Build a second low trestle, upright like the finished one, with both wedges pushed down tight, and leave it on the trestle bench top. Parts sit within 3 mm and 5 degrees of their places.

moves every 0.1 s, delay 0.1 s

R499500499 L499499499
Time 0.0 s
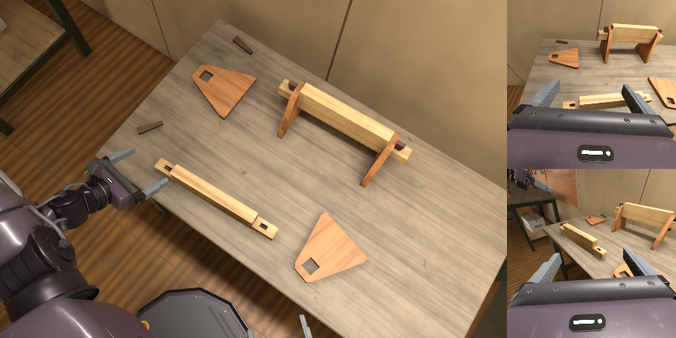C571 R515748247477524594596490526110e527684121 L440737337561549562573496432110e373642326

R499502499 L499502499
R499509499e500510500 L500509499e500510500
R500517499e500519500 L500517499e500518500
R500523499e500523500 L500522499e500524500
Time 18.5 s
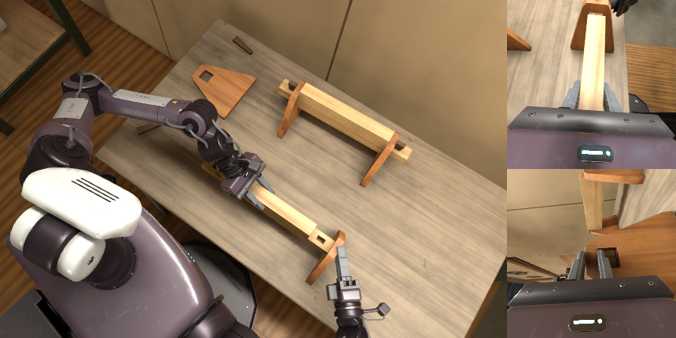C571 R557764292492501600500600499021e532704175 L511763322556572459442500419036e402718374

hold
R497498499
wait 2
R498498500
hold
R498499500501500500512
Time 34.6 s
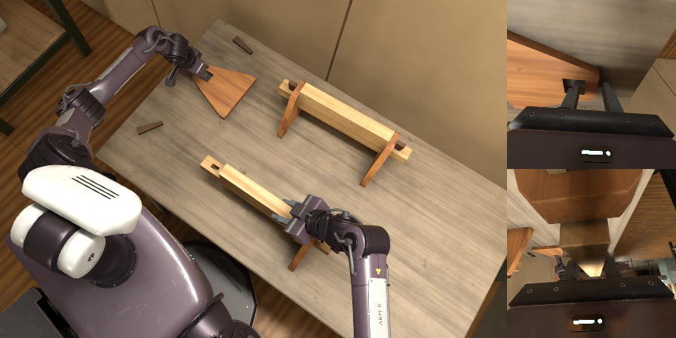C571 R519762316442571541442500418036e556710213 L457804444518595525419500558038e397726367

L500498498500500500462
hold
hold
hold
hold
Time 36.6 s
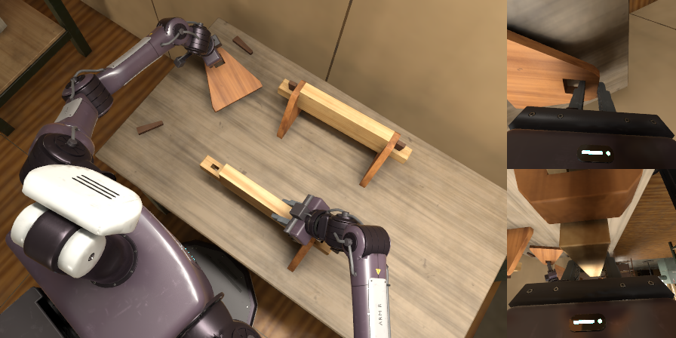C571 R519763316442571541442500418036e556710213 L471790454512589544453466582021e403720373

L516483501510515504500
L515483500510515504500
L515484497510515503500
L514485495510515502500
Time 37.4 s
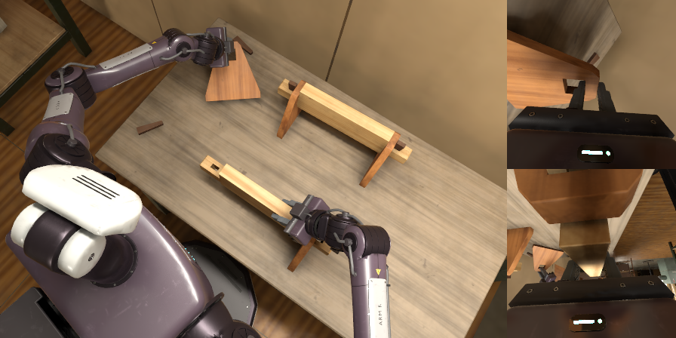C571 R519763316442571541442500418036e556710213 L484777452529574561496437577021e395714375

L508488488510515499500
L507488486510516499500
L505488484510516498500
L503489483510516497500
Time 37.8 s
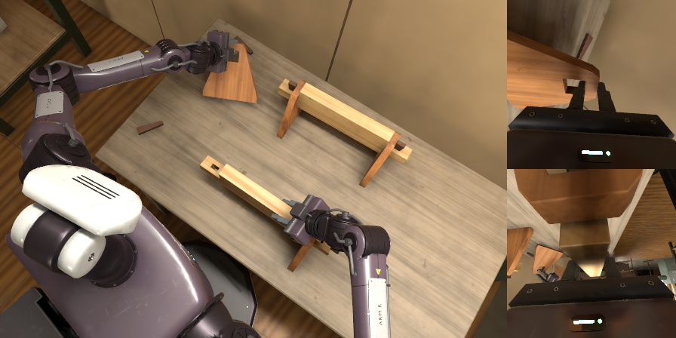C571 R519763316442571541442500418036e556710213 L488773447545563563513425565021e387710374

L501489483509516496500
L500490482509516496500
L498491481509517496500
L497491479508517496500
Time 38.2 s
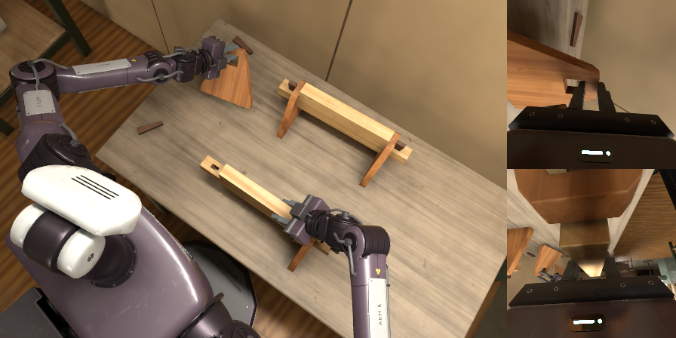C571 R519762316442571541442500418036e556710213 L489769440564551558523416549021e379705373

L495491479508516495500
L493492478507516495500
L491493477507517495500
L491493477506517494500
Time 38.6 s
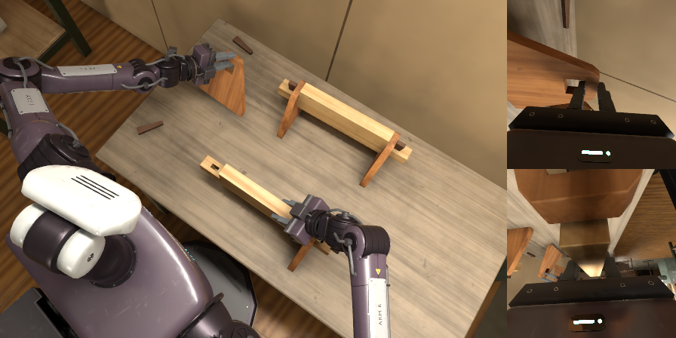C571 R519762316442571541442500418036e556710213 L486766431580540545527409533021e372700371

L490494477505517494500
L488494476505517494500
L487495475505517493500
L486495474505517493500
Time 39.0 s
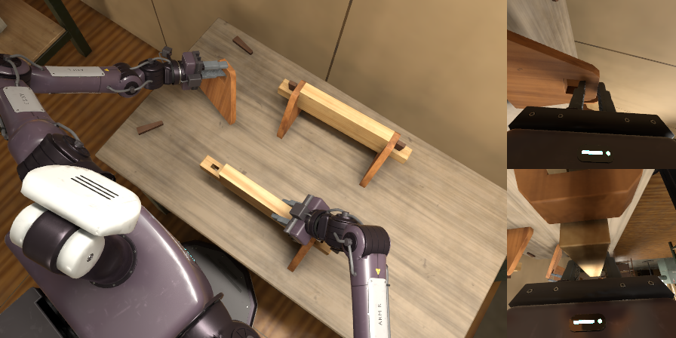C571 R519763316442571541442500418036e556710213 L482764422591530528525405520021e368695370

L486496473504517494500
L485496472503518494500
L485496472503518493500
L485498470502518493500
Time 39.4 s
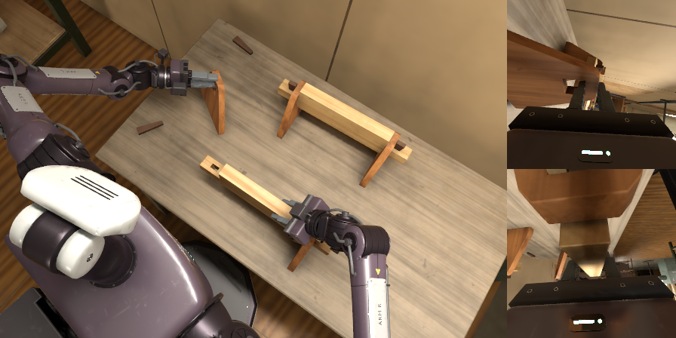C571 R519762316442571541442500418036e556710213 L475762410598518500518402507021e366693369

L485498468501518494500
L485498466501518494500
L485498464501518494500
L486498462501518494500
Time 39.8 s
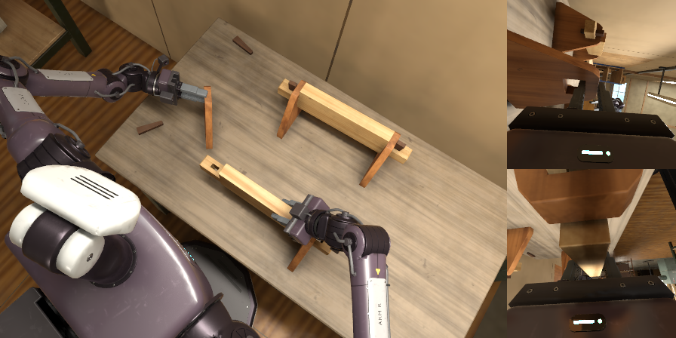C571 R519762316442571541442500418036e556710213 L469762396596509474510400501021e366694369

L486498459500519495500
L487498457500519496500
L489499453500519496500
L490499450500518497500
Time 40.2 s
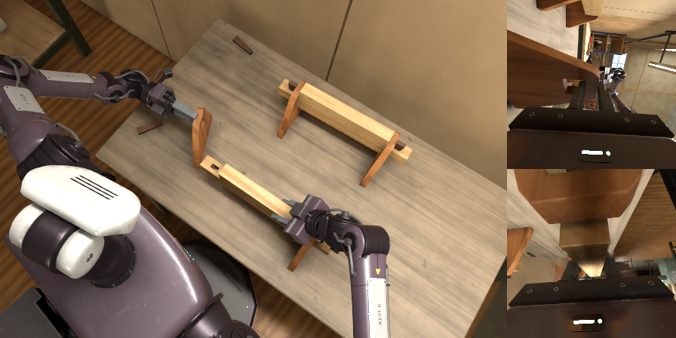C571 R519762316442571541442500418036e556710213 L463762378585503448503400499021e367694369

L492499449500517498500
L494500453500516498500
L502501465500510499500
L510503480500504500500
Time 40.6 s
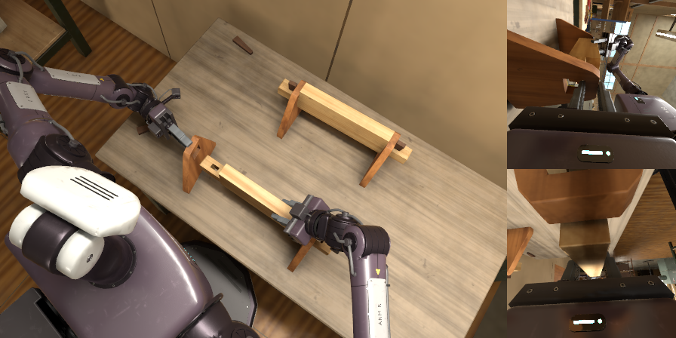C571 R519762316442571541442500418036e556710213 L460762358571499429499400500021e369692372

L508502490
hold
hold
hold
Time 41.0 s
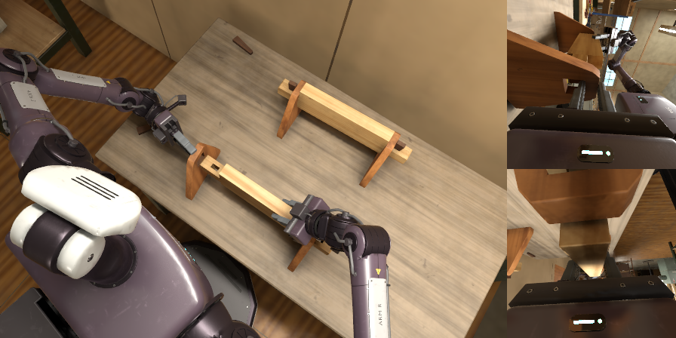C571 R519763316442571541442500418036e556710213 L463763354569500428499400500021e371694372

R500498498500500500500 L501500498
L502500497500501501500
L502500496
L502500496
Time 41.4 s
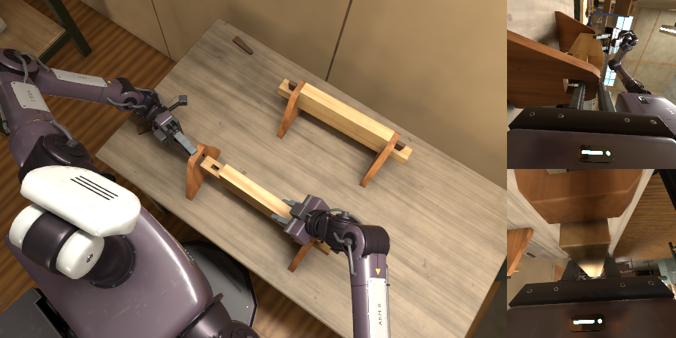C571 R519763316443571541442500418036e556710213 L463764354569500427501400500021e371694373

L503500497
L503499497
L503499498
L504499499
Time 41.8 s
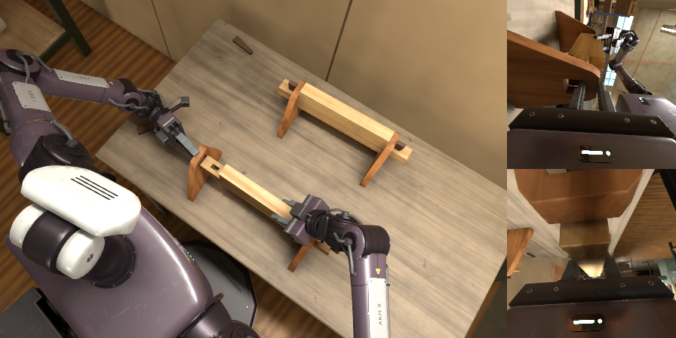C571 R519763316442571541442500418036e556710213 L465764353569500427501400500021e372695373

L504499499501502500500
L503498498501505500500
L503499497500508500500
L503499497500509500500
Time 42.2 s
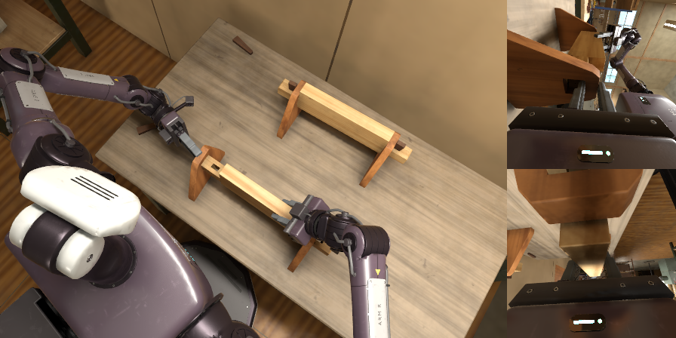C571 R519763316443571541442500419036e556710213 L466764353565501424501400499021e374695374

L502499497500506500500
L500498498
hold
hold
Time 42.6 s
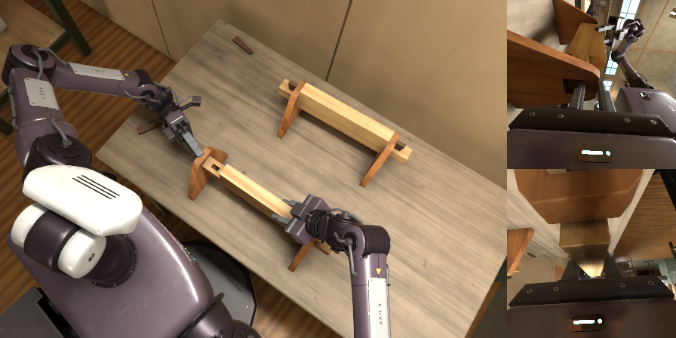C571 R519763316443571541442500418036e556710213 L467764352559501419501400499021e379696377

hold
hold
L500500499
L500500499
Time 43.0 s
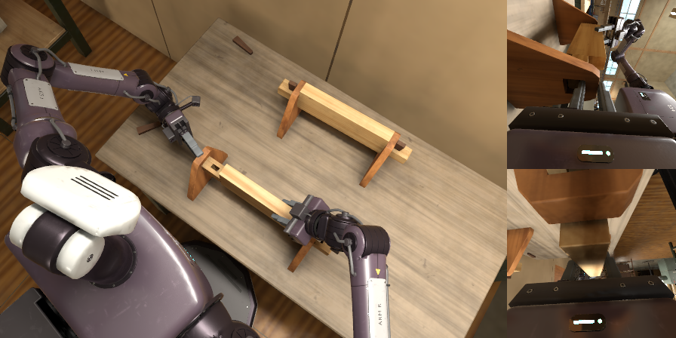C571 R519763316443571541442500418036e556710213 L467764352559501419501400499021e379696377

hold
hold
L499499499500500500512
hold
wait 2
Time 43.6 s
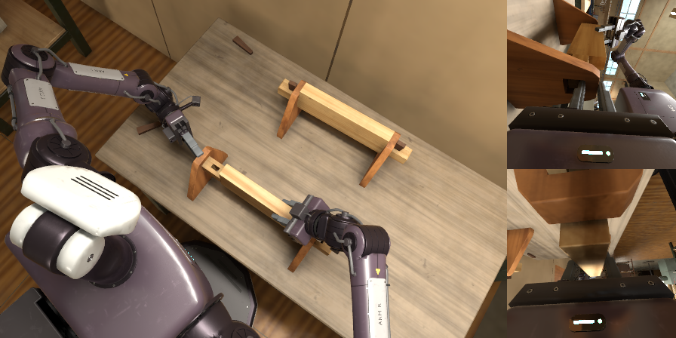C571 R519763316443571541442500419036e556710213 L467764353559501419501400499021e379696377

hold
hold
L496499501
L489500506
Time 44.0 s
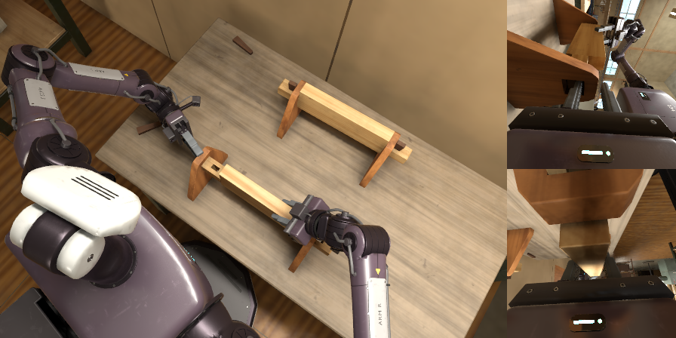C571 R519763316443571541442500418036e556710213 L467764353559501419501400500033e379696377

L487507506500500499515
L491519499
L499521492
L507511490500499500500
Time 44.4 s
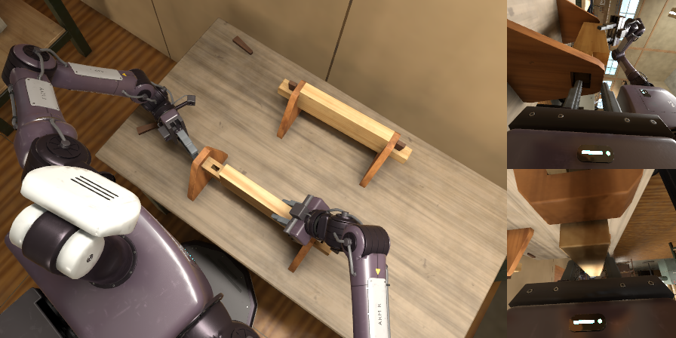C571 R519763316443571541442500418036e556710213 L463768354559500419500400500033e380697377

L514503488
L519499484
L522499483
L522499482
